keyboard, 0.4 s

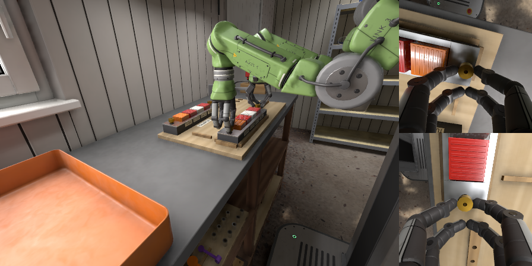R 256 225 809, 0 100 0, -88 1 48, 22, tips 19 -19 147, 18 19 147, -18 8 143, -18 -7 143. L 69 225 558, 0 100 0, -38 0 -92, 23, tips 19 19 147, 18 -19 147, -18 -8 143, -18 7 143. Base. Camera 1152, -2 40 92, 100 6 0

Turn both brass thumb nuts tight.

R> a15 r1 q49 z7 thumb 0 -3 0 index 0 2 0 middle 0 7 2 ring 0 -8 2 L> d1 s15 q49 z6 thumb 0 3 -1 index 0 -2 0 middle 0 -4 1 ring 0 4 1
